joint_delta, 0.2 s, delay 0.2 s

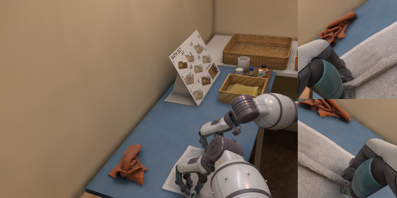R joints 36 26 -40 122 2 -91 50, 587 -70 823, 1 1 -100, 100 -8 1, 2, tips 21 42 155, 30 64 155, 6 64 155. L joints 57 50 -64 122 20 -73 64, 603 145 823, 2 0 -100, -100 7 -2, 4, tips 21 -38 154, 30 -63 155, 6 -63 155. Torso joints 500. Camera 343 943 1693, 38 -77 -50, -91 -40 -8

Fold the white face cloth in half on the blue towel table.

R499500499497498503500498t503531489i498480492m501493496 L499500499498497502500496t503470491i499517493m501506496
